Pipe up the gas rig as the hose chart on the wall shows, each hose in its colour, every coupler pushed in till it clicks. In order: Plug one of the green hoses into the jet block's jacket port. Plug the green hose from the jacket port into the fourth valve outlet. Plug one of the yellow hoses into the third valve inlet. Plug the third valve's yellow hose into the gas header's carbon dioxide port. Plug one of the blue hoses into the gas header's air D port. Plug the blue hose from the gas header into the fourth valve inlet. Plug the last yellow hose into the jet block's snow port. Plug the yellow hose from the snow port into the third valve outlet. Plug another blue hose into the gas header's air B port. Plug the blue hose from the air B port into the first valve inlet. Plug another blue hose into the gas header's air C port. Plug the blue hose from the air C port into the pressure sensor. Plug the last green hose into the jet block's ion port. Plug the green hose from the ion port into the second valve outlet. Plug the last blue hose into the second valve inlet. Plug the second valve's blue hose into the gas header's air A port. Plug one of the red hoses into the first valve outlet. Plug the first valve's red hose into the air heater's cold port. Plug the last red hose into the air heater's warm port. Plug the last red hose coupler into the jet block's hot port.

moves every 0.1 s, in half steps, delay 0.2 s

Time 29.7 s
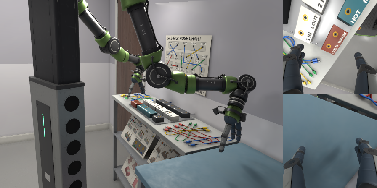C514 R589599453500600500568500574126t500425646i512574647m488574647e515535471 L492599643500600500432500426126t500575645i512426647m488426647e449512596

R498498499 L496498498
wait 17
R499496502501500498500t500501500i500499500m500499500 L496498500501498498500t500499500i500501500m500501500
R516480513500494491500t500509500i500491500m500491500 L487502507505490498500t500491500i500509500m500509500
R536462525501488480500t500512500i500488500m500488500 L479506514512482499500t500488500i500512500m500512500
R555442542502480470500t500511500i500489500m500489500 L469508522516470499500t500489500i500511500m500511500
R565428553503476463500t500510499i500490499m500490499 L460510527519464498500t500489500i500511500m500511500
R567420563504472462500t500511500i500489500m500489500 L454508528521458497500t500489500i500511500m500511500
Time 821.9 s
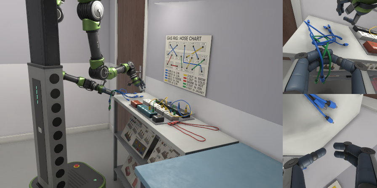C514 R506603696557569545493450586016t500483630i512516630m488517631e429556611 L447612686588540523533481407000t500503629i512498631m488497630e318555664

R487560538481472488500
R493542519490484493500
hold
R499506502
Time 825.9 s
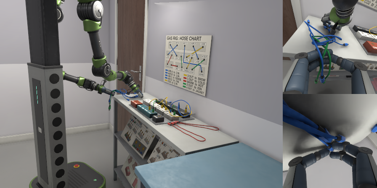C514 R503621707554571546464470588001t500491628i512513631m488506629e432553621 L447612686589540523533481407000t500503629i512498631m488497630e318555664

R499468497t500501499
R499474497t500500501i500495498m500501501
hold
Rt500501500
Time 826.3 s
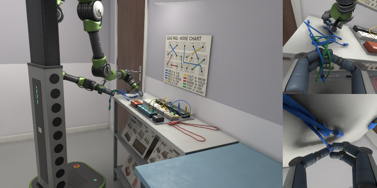C514 R503617707554571546464470588001t500491629i512513631m488506629e431554620 L447612686589540523533481407000t500503629i512498631m488497630e318555664

Ri500496498
hold
hold
hold
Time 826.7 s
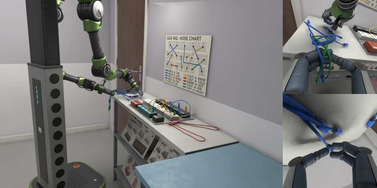C514 R503616707554571546464470588002t500490630i512512631m488506630e431554620 L447612686589540523533481407000t500503629i512498631m488497630e318555664

hold
hold
hold
hold
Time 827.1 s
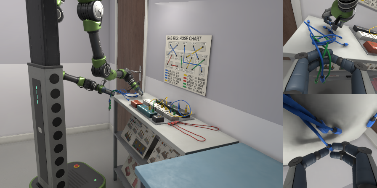C514 R503616707554571546464470588002t500490630i512512631m488506630e431554620 L447612686589540523533481407000t500503629i512498631m488497630e318555664

hold
hold
hold
R498476499i500495497m500500499
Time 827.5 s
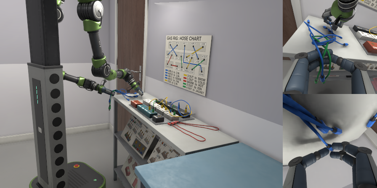C514 R503616707554571546464470588002t500490630i512512631m488506630e431554620 L447612686589540523533481407000t500503629i512498631m488497630e318555664

R498454499t500505497i500493496m500498498
R496426503t500508495i500491495m500495497
R494408504t500508495
R493396505i500490494
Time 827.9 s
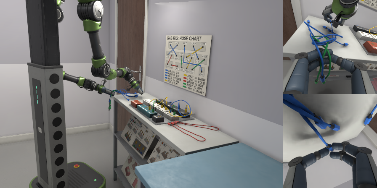C514 R503612707554571546464470588001t500490629i512512631m488506629e431554620 L447612686589540523533481407000t500503629i512498631m488497630e318555664

R492392507t500507497i500488493m500497499
R492392507t500508496i500487492m500496498
R492392507t500510494i500485490m500495497
R492392507502502501500t500511493i500483489m500495497
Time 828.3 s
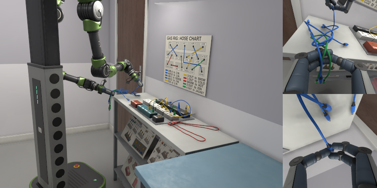C514 R502595708554571546464470588000t500493628i512513632m488502627e431554619 L447612686589540523533481407000t500503629i512498631m488497630e318555664

R491390504t500513492i500482488m500494496
R492392503t500514490i500481486m500493495
R493392501502502501500t500512492i500482487m500495496
R494392499505500498500t500513491i500480486m500494496
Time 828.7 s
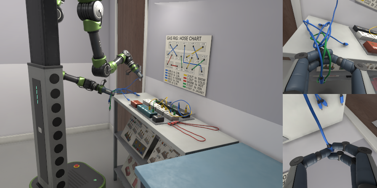C514 R500576709554571546465469588000t500493628i512513632m488500627e432553623 L447612686589540523533481407000t500503629i512498631m488497630e318555664

R494390499508498497500
R495392497510496494500t500513492
R496398495512494490500t500509495i500483488m500497498
R496428495t500508496i500484489
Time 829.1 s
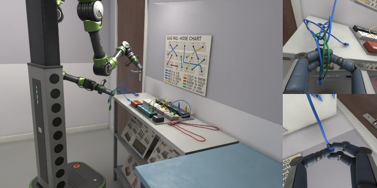C514 R500560710554569548464467587000t500493628i512513632m488500627e433552625 L447612686589540523533481407000t500503629i512498631m488497630e318555664

R497458496t500510495i500482488m500496498
Rt500512494i500481487m500495497
Rt500513491i500480485m500493495
Rt500514491i500479485
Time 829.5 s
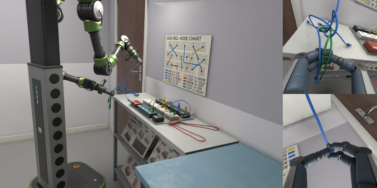C514 R499549709555565552461465585000t500493628i512513632m488500627e433551627 L447612686589540523533481407000t500503629i512498631m488497630e318555664

Ri500478484m500492495
hold
hold
hold
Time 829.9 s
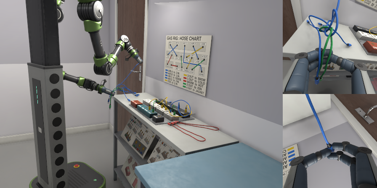C514 R499548709555565552461465585000t500494628i512513632m488499627e433551627 L447612686589541523533481407000t500503629i512498631m488497630e318555664

hold
R501500498
Rt500514492i500477483
hold
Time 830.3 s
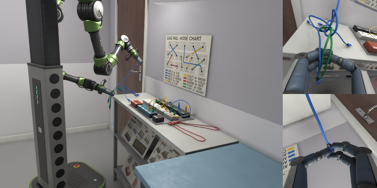C514 R499549709555565552461465585000t500494628i512513632m488499627e433551627 L447612686589541523533481407000t500503629i512498631m488497630e318555664

R499498497
hold
hold
hold
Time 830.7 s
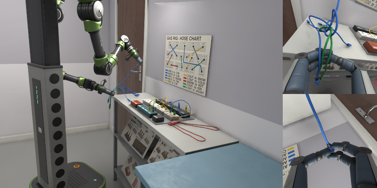C514 R499549709555565552461465585000t500494628i512513632m488499627e433551627 L447612686589541523533481407000t500503629i512498631m488497630e318555664

Rt500513492i500476481
hold
hold
hold
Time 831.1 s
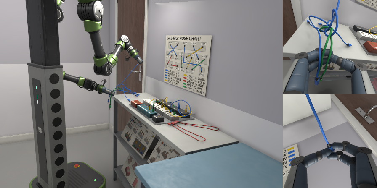C514 R499549709555565552461465585000t500494628i512513632m488499627e433551627 L447612686589541523533481407000t500503629i512498631m488497630e318555664

hold
hold
hold
hold
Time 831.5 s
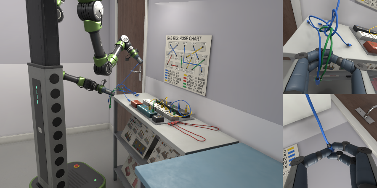C514 R499549709555565552461465585000t500494628i512513632m488499627e433551627 L447612686589541523533481407000t500503629i512498631m488497630e318555664

Rt500513493i500476480
hold
hold
hold
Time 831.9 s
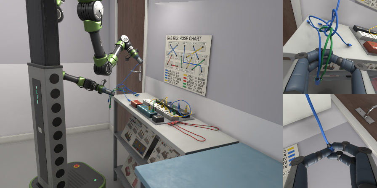C514 R499549709555565552461465585000t500494629i512513632m488499628e433551627 L447612686589541523533481407000t500503629i512498631m488497630e318555664

hold
hold
hold
hold
